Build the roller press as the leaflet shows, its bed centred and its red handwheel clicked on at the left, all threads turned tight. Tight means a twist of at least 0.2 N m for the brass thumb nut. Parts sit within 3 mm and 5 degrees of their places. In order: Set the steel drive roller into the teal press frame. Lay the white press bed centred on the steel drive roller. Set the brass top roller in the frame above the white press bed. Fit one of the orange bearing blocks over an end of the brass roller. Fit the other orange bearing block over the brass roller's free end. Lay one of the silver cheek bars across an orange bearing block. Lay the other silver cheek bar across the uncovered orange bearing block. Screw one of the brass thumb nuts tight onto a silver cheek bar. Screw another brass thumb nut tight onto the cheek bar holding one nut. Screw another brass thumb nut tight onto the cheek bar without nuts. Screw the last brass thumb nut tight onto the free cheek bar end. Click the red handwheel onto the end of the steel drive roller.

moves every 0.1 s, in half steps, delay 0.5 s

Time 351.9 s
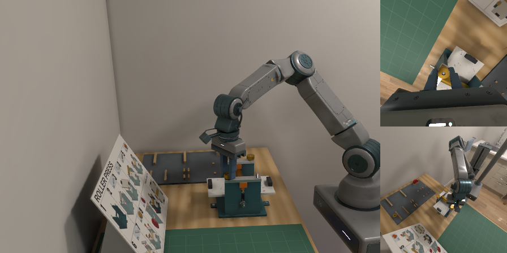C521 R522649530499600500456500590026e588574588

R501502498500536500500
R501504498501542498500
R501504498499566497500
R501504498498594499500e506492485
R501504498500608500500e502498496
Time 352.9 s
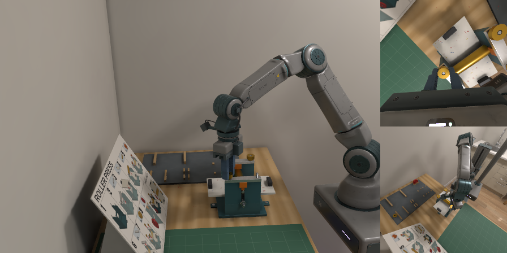C521 R522649530499600500563501578026e593568579

R501504498500612500500
R501504498500604500500
R501504498501566498500
R501504498501524498510
R501504498500502500509
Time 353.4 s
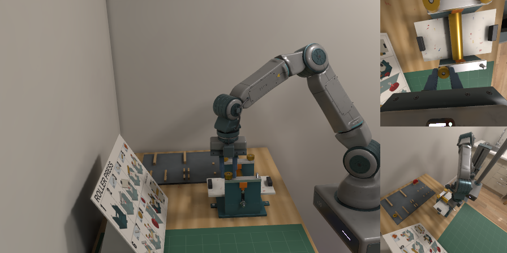C521 R522649530499600500597501477026e594566576

hold
hold
R500500500500492500500
R500500500500454500500
R500500500500412500500e485514531
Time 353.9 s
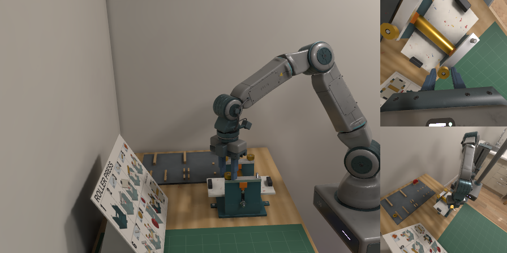C521 R522649530499600500574501432036e596564571

R500500500500390500500e474526552
R499500502500386500500e470532559
R499498502500386500500
R500498500500386500500e475532546
R501500498500386500500
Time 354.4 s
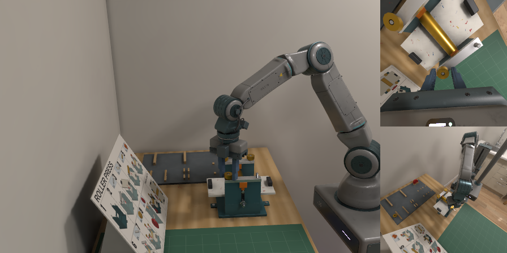C521 R522649530499600500587501451035e596565572

R499502502500386500500
R500500500500386500500
R500500500500386500500e472542539
R500500500500388500500
R501500503500388500500
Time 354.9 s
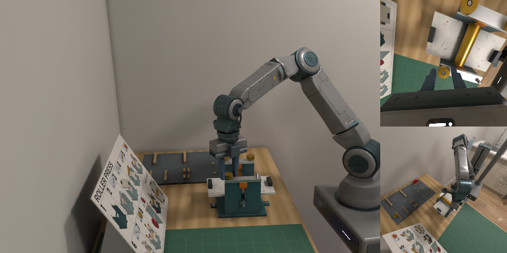C521 R522649530500600500580500560035e588574588

R500500500500386500500
R500500500500386500500
R500500500500386500500
R500500500500386500500
R500500500500386500500
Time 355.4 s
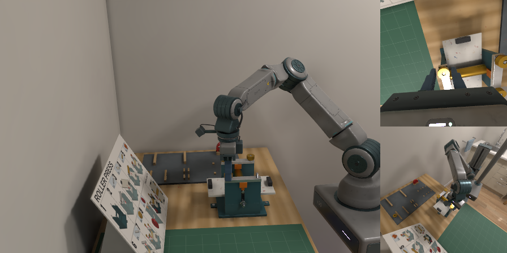C521 R522649530500600500499500600035e582582595

R500500500500386500500
R500500500500386500500
R500500500500386500500e474548511
R500500500500386500500
R500500500500386500500
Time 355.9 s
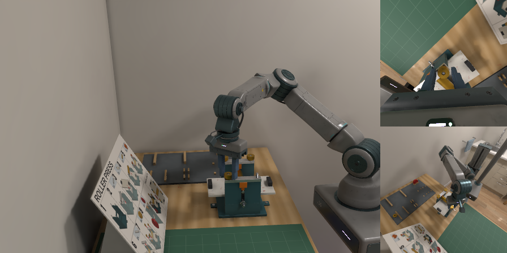C521 R522649530500600500408500540035e574595602

R500500500500386500500e490520501
R500500500500386500500e500500500
R502500501502388501500e504490500
R500500500502386501500e500498500
R500500500500386500500e500502500
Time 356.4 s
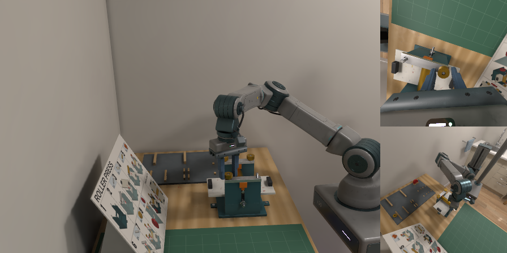C521 R522649530500600500420500440035e568607605

R500500500500386500500e497506501
R500500500500386500500
R500500500500394500500
R500500500500432500500
hold
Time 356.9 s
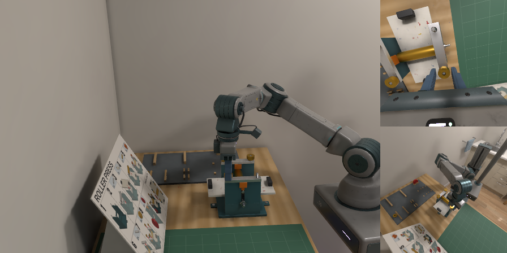C521 R522649530500600500512500401035e568607605

R500500500
hold
R500500500500500500480
R500500500
hold
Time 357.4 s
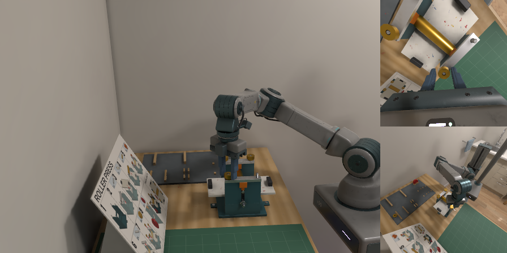C521 R522649530500600500574500433035e566612605

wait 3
R500500500500546500500
R500500500500592500500
R500500500500612500500e520462497
R500500500500614500500
R500500500500614500500
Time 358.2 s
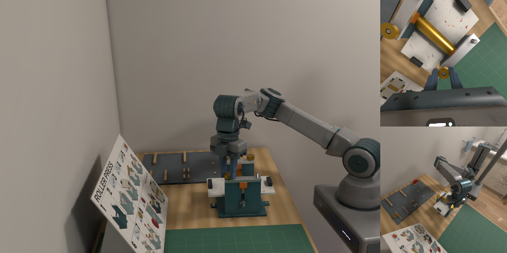C521 R522649530500600500574500433026e566612605

R500500500500614500500
R499502502500614500500
R499502502500614500500e523460487
R499502502500614500500
R500502500500612500500
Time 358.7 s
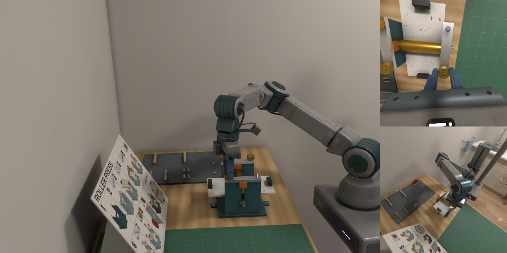C521 R522649530499600500499500400026e571601604

R500502500500612500500
R500502500500614500500
R500502500500614500500
R500502500500614500500
R500502500500612500500
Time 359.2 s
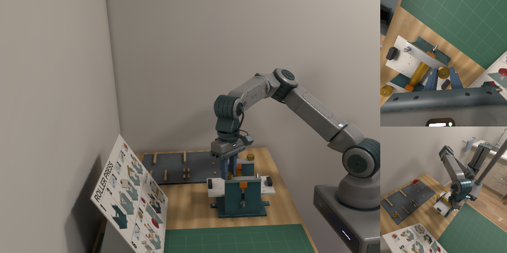C521 R522649530499600500419499442026e576592601

R502502501500612500500
R502504501501614498500e524468465
R503504499501614498500
R503504499501612498500
R503504499501612498500
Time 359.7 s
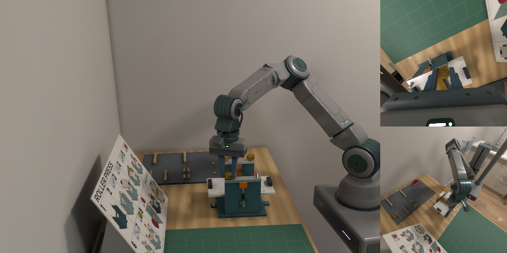C521 R522649530499600500409499541026e584580593

R503504499501612498500e516480467
R503504499500614500500e507490483
R501504498500614500500e500500496
R501504498499612497500e498502499
R501504498498612499500e499500497
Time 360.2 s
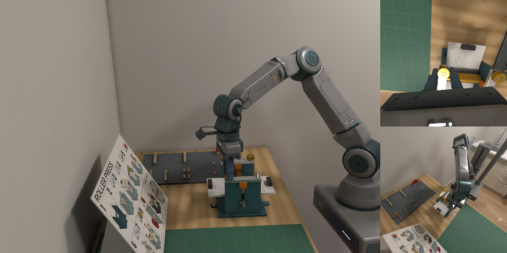C521 R521649530499600500499500600026e591569581

R501504498500606500500e498500499
R501504498500576500500
R501504498500544500500e495504504
R501504498500526500500e492508511
R501504498500522500500
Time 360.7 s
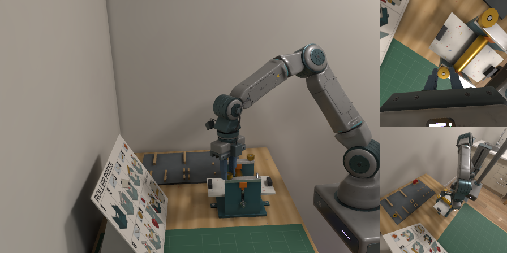C521 R521649531499600500580501560026e593568579

R501504498500522500500
R502504496500522500500
R502504496500524500500
R501504498501522498500
R501504498499514497500
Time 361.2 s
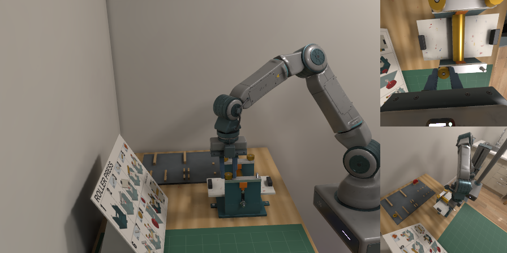C521 R522649531499600500600501502026e593568579

hold
hold
R500500500500500500500
hold
hold
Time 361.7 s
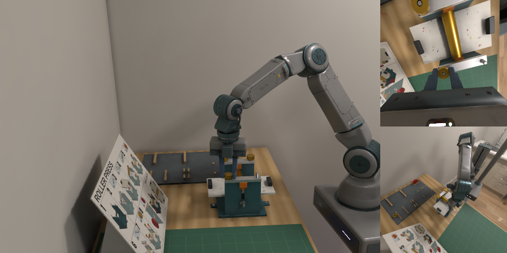C521 R522649531499600500598501480026e593567577

hold
R500500500500500500511
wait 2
R501494498
R501488498
R501480498
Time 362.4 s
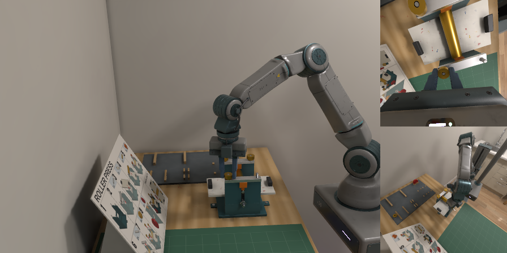C521 R522649531500600500598500479037e593567577

R500474500
R500478500
hold
hold
hold
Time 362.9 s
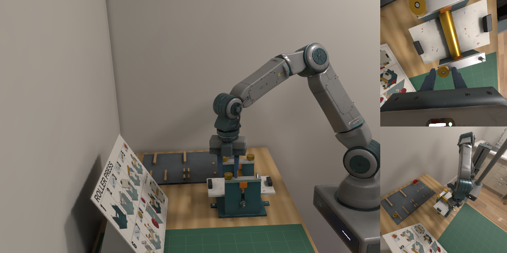C521 R522648530499600500598500479037e594567577

hold
hold
R500502500
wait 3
R490496510503496499500
R478492524504490500500
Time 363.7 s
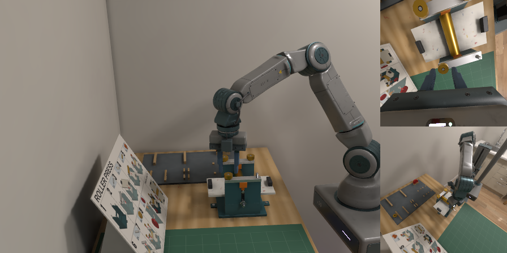C521 R522644530499600500598500479037e595566576

R460490544507480499500
R446488561510472499509
R431492572514464499500
R425498578516458500500
R424506579517454502500
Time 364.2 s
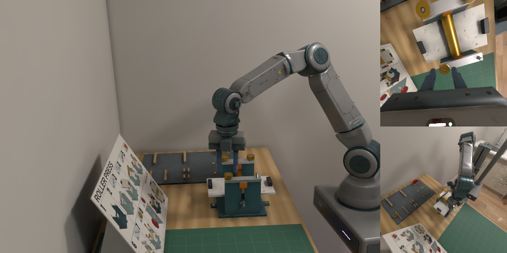C521 R519644532500600501598501483037e594567577

R425512582519450506500
R424518579521444507500e469534524
R421522578522440510500e474534527
R419528577522438514500e484528533
R422530576521436516500
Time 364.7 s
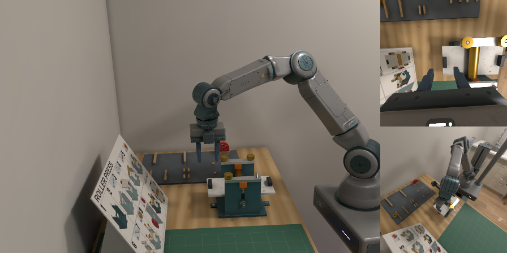C521 R502642551498599514599500517046e583575581

R424532572517436519500
R423536570514438519500
R424536568514442521500
R423540565509446521500
R426542564507450520500
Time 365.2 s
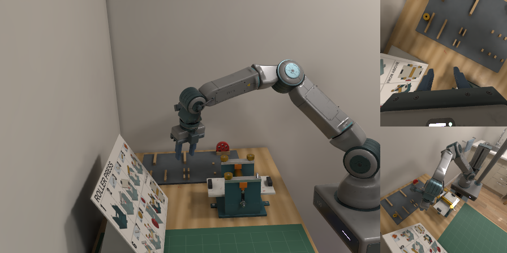C521 R481649572477594526575500566046e576584589

R426542564506454519500
R432540558502460517500
R439540553501466514500
R455530541500476512500
R470518525500484509500
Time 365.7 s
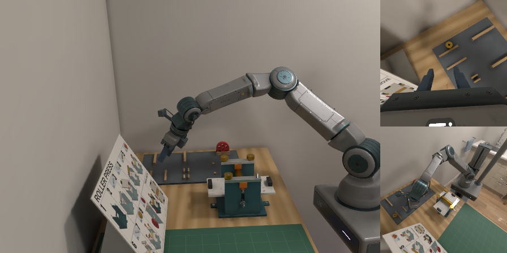C521 R463658588453586519537500593046e575592600

R485506510
hold
R501500498
hold
R500502500
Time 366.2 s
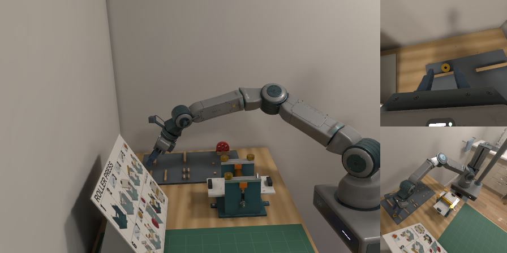C521 R448668602440580505508500600046e571610611

R497508501500502500500
R493518501
R488534500500504500500
R486544501500506500500
R484544500
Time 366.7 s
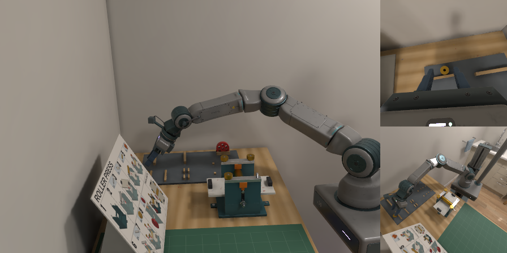C521 R447668603439579503506500600046e570612612

R487538502
R490530501
R493520501
hold
hold
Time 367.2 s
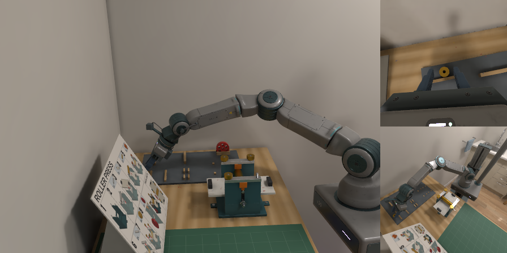C521 R444676603439579505509500600046e568615611

R500498500
R500500500500500500469
hold
hold
hold
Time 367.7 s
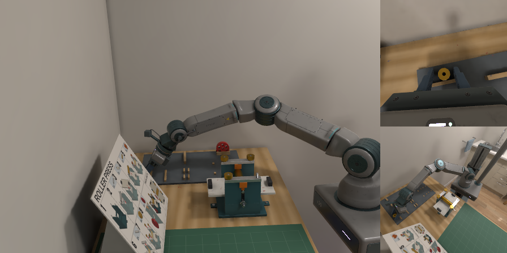C521 R442682603439579505509500600046e565620610

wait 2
R500484500
R501466498
R505436496499496502500
R512418491500490500500
R529408480500486500500
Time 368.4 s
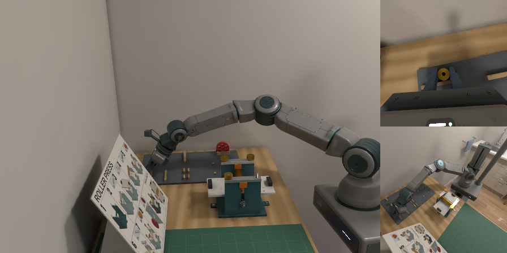C521 R442682603439579505509500600026e565620610

R543410464500484500500
R556418456500484500500
R566430447500482500500
R574442440500480500500e560450524
R579450439500478500500
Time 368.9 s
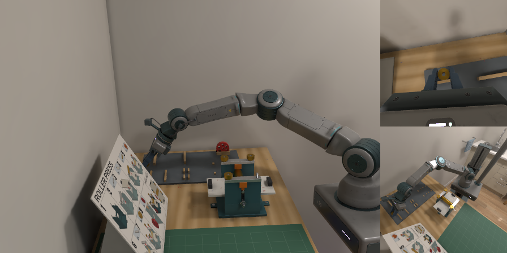C521 R445665601438579502503500600026e569612611

R582460438498478499500
R584466434498476499500
R585472433501474498500
R588476432501474498500
R589480430498472499500
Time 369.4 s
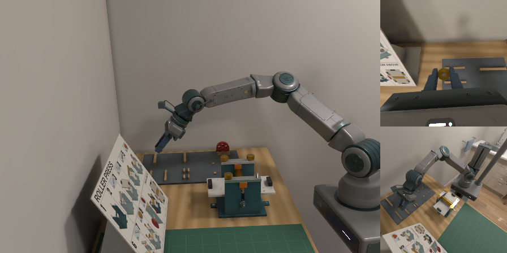C521 R463647587438578492486499599026e585597616

R589482430498472499500
R588486432500474500500
R589490430500474500500
R590494431498474499500
R589496433498476499500
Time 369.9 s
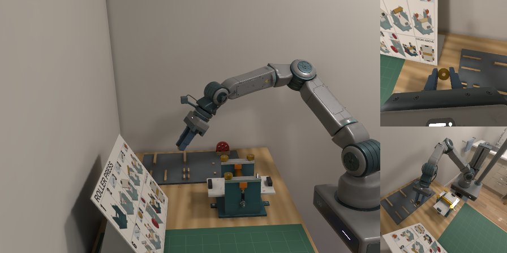C521 R483641571442579480467499594026e597589619

R589498433498478499500
R589500430500480500500
R588504432500482500500
R589508433498482499500
R585512437498484499500
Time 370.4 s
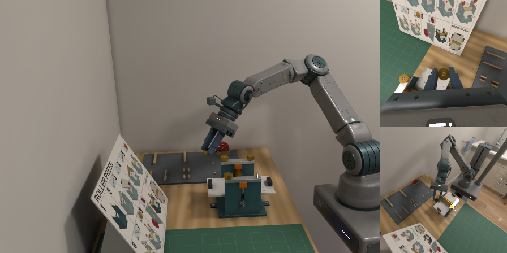C521 R509638551448579466444499583026e612586623

R576514444500486500500
R556512456500490500500
R536510472499494497500
R516506488
R505502496500498500500
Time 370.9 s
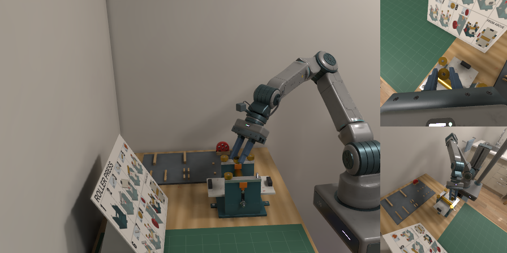C521 R533639534455578458431499573026e619583623

hold
R500498500
hold
R503502504
R505504507
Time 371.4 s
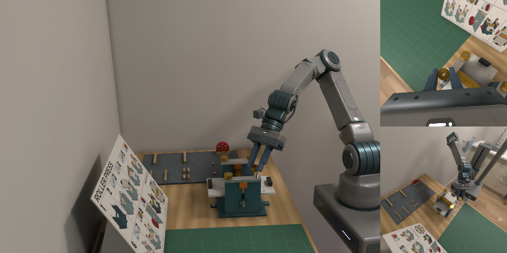C521 R542641527457579455427500569026e620582622

R507504508498500499500
R507504508
R505506507
R505506507
R504508505
R501510503
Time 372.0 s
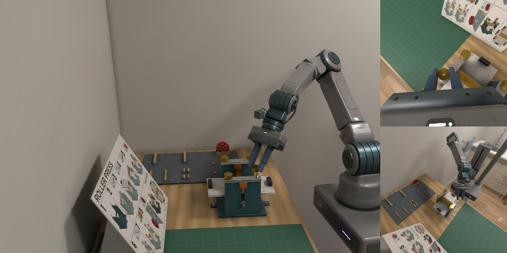C521 R542642528458579455427500569026e621583624

R500512500501500498500
R500512500
R500512500
R500510500
R500510500
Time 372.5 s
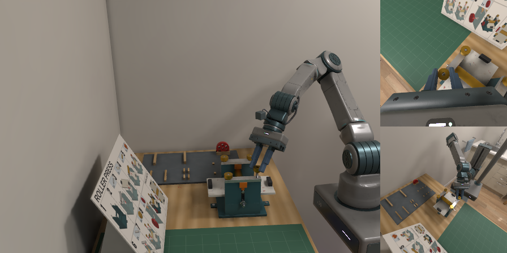C521 R544644530458579455427500569026e623584625

R500510500
R502508501
hold
R500500500
hold
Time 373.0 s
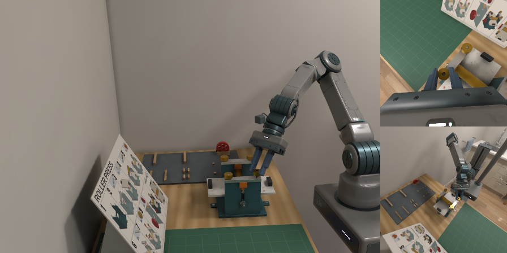C521 R543647530458579455427500569026e622583624

hold
hold
hold
hold
R500500500500500500511
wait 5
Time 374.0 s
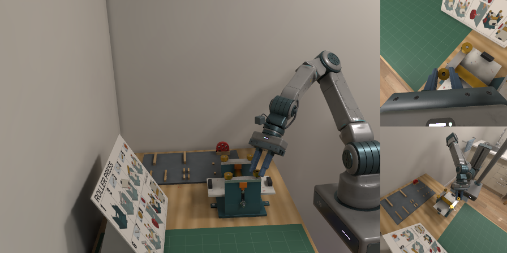C521 R543647530458579455427500569026e622583624

R502488501501500498500
R503478499505496496500
R504480500517482486500
R506488501531468476500
R507494504540460472500
R507494504547458473500
R504496505547458476500
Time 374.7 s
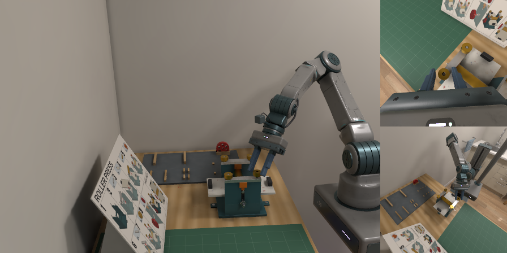C521 R544645530460580456427501568037e621584625

R501498503547460480500
R499498502537470486500
R497498501524480493500
R497500501513490498500
hold
